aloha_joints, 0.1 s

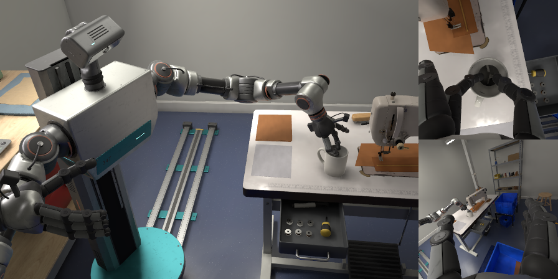R joints 54 59 1 88 -62 76 -114, 536 -399 638, 57 82 -7, 81 -58 -12, 126, tips 0 -75 145, 23 74 147, 0 74 147, -23 74 147. L joints 51 50 -28 80 -134 87 -72, 693 479 207, 46 15 -88, 18 -98 -7, 15, tips 0 17 144, 23 -96 135, 0 -15 146, -23 -98 133. Torso joints 578. Base. Camera 1039 -681 1115, -51 63 -59, 81 58 -8
[0.891, 0.879, -0.493, 1.405, -2.338, 1.513, -1.257, 0.12, 0.000, 0.017, 0.144, 0.023, -0.096, 0.135, 0.000, -0.015, 0.146, -0.023, -0.098, 0.133, 0.945, 1.037, 0.025, 1.538, -1.084, 1.325, -1.988, 1.00, 0.000, -0.075, 0.145, 0.023, 0.074, 0.147, 0.000, 0.074, 0.147, -0.023, 0.074, 0.147, 0.578, 0.000, 0.000, 0.000]

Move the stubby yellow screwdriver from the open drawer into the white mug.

[0.939, 0.877, -0.508, 1.395, -2.320, 1.552, -1.319, 0.27, 0.000, 0.029, 0.144, 0.023, -0.100, 0.131, 0.000, -0.027, 0.146, -0.023, -0.102, 0.130, 0.943, 1.038, 0.026, 1.537, -1.083, 1.325, -1.989, 1.00, 0.000, -0.075, 0.145, 0.023, 0.074, 0.147, 0.000, 0.074, 0.147, -0.023, 0.074, 0.147, 0.578, 0.000, 0.000, 0.000]
